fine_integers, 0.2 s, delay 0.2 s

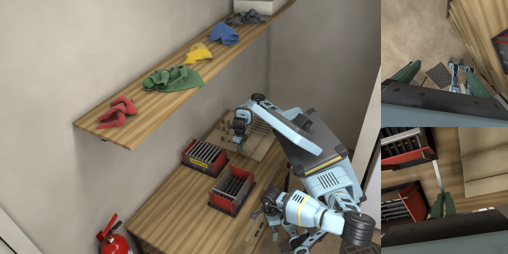R 340 -328 977, 0 0 -100, -66 -76 0, 7. L 365 317 1084, 0 0 -100, 0 -100 0, 110. Base. Camera 643 1025 2275, 0 -79 -62, -98 11 -14
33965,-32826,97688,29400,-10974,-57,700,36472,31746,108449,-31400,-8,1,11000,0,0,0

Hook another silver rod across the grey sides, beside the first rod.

39490,-23882,98013,29483,-10956,5,1,36494,31756,108450,-31416,-12,-3,11000,6,0,5
